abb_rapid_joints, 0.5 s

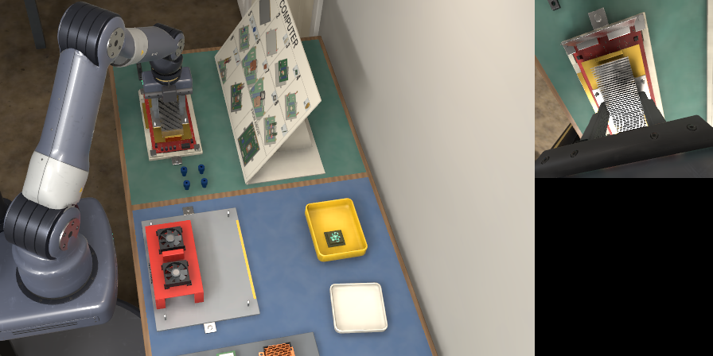R joints -54 46 82 0 53 -36, 343 397 863, -1 -1 -100, 100 0 -1, 49. Torso joints 485. Base. Camera 236 -845 2269, 17 57 -80, 98 -21 6
MoveAbsJ [-54.4,45.7,81.7,0.2,52.9,-35.8], vmax, fine, tool0;
g_MoveTo 49.1;
Set_torso [484.6];
Set_base [0.0,0.0,0.0];

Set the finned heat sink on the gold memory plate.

MoveAbsJ [-54.7,45.6,81.9,-0.3,52.6,-35.2], vmax, fine, tool0;
g_MoveTo 62.1;
